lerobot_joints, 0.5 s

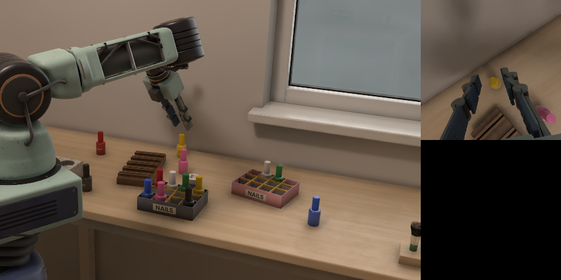R joints 5 81 73 79 -108 63 -108, 675 338 118, 52 9 -85, 17 -98 0, 40. Torso joints 391. Camera -329 -894 637, 64 69 -34, 75 -66 4
{"j1.pos": 5.3, "j2.pos": 80.6, "j3.pos": 73.5, "j4.pos": 79.3, "j5.pos": -108.2, "j6.pos": 62.8, "j7.pos": -107.7, "grip.pos": 29, "t1.pos": 391.1}

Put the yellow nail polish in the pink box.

{"j1.pos": 4.9, "j2.pos": 81.5, "j3.pos": 72.3, "j4.pos": 78.5, "j5.pos": -109.0, "j6.pos": 61.4, "j7.pos": -107.4, "grip.pos": 29, "t1.pos": 391.0}
